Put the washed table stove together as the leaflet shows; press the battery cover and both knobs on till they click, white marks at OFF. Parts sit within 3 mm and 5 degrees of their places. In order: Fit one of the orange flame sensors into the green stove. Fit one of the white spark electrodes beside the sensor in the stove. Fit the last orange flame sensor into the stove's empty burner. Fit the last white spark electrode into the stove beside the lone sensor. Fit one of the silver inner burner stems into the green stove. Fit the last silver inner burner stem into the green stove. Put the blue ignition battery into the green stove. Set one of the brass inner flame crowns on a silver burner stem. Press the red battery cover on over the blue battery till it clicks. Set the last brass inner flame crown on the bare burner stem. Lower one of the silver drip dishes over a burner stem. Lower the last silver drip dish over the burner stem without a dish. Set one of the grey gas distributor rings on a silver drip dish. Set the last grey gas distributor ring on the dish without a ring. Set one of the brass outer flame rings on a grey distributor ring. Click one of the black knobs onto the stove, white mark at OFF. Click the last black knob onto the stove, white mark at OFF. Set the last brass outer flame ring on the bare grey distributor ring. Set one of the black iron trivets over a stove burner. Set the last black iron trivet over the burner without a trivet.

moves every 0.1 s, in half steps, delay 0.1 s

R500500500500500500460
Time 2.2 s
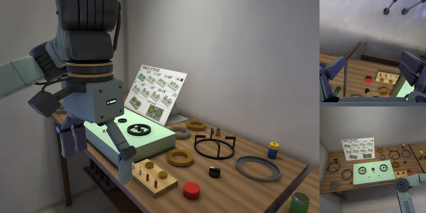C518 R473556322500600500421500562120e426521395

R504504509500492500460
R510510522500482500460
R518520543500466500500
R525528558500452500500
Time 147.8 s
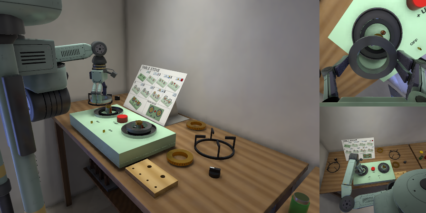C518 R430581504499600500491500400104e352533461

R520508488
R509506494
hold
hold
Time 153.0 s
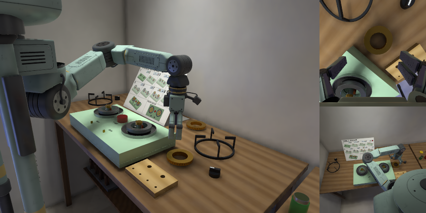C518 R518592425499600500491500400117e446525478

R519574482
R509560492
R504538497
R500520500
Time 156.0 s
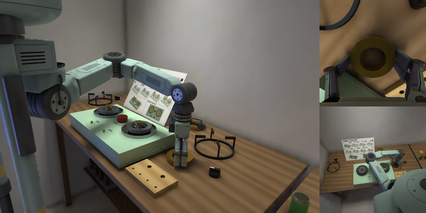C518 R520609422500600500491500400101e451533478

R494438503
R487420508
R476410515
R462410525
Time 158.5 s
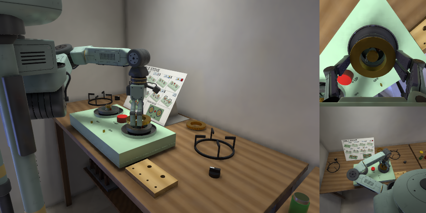C518 R479585450500600500491500400101e396528483

R500514500
R498510500
R498508500
R500506500
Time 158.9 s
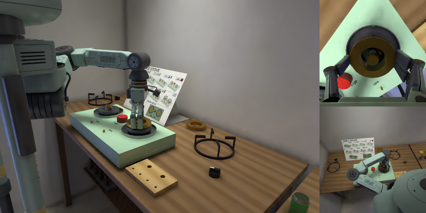C518 R480588450500600500491500400101e396529484

R500504500
hold
hold
hold
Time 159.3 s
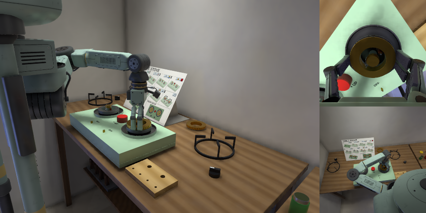C518 R480589450500600500491500400101e396530484

R500500500500500500512
hold
hold
hold
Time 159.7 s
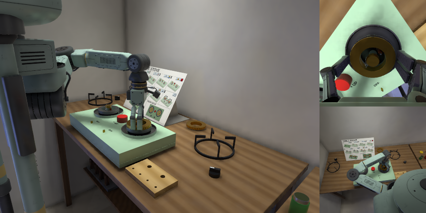C518 R480589450500600500491500400113e396530484

hold
hold
R500494500
R500482500
R500470500
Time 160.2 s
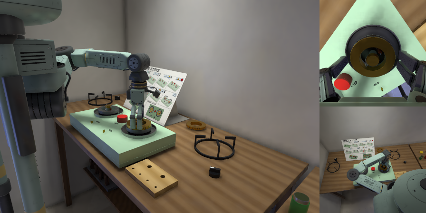C518 R480588450500600500491500400113e396529484

R500464500
R500470500
R500486500
hold
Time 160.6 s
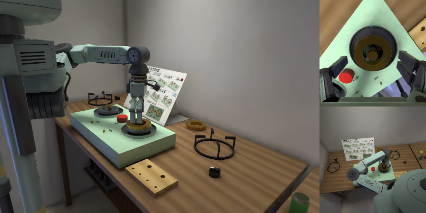C518 R480582450500600500491500400113e395527483

hold
hold
R511490492500502498460
R523480483500502498460
R543480468500504498460
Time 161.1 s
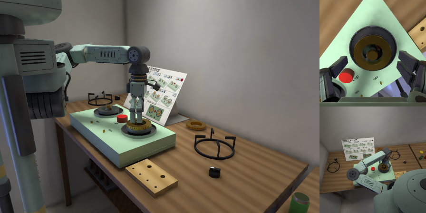C518 R481581449501600500490500401111e398525483

R561490454499508496460
R577498443499508494460
R588504435499510494460e608494500
R593508430499510494460e615500495
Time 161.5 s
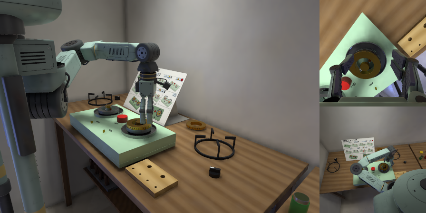C518 R492579440503600499486500401084e411523484

R593510430499510492460
R593510430499510492461
R595512429499510492500
R593512432499510492500
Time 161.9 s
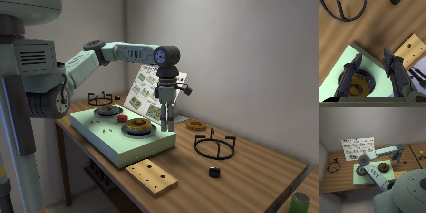C518 R511581426506600498479500402048e435522481

R593514432498510490500
R591518432498510490500
R590526434499510492500
R582538440499508492500
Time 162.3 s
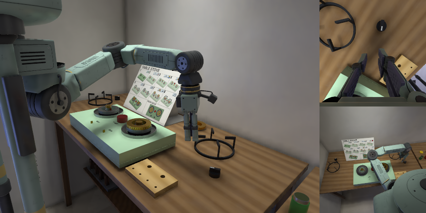C518 R533585409511599496471500404027e461524471

R573552446497508493500
R548558465497508493500
R527554481499506494500
R511536494499504496500
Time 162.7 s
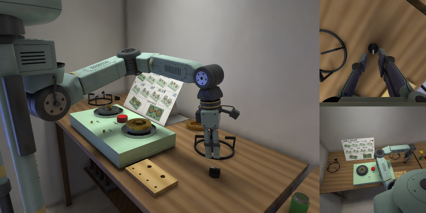C518 R546594400514599494466500406027e470529465

R504520499
hold
hold
hold
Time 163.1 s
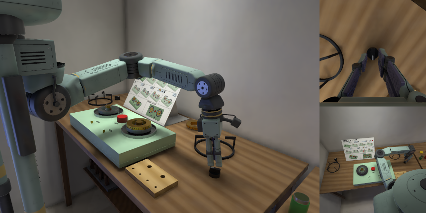C518 R547599399516599494464500407027e471532465

R502512500
R502524500
R502524500
R500516500
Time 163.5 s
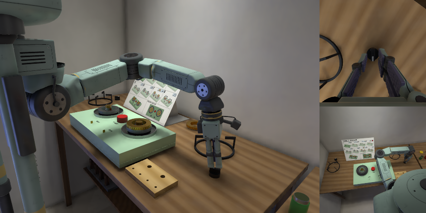C518 R547601399516599494464500407027e472533465

R500516500
R500522500
R500520500
R500510498
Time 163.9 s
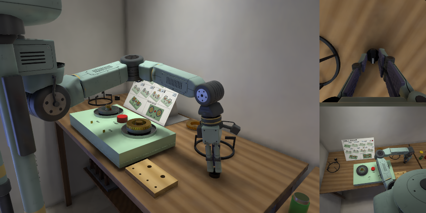C518 R547605399516599494464500407027e472535465

hold
R500500500
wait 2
R500500500500502500473
hold
